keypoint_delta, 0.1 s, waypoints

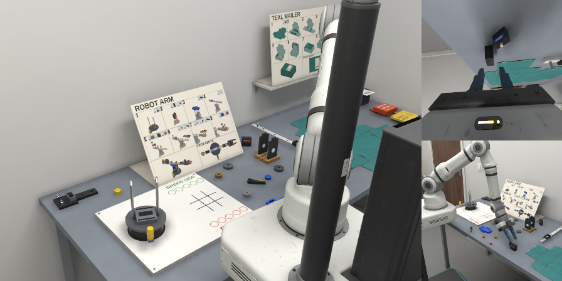R 481 754 1315, 51 76 41, -62 0 78, 34. Base. Camera 827, 1 45 89, 100 -2 0

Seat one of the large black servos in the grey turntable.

R502535498499500499500499500 B500500500
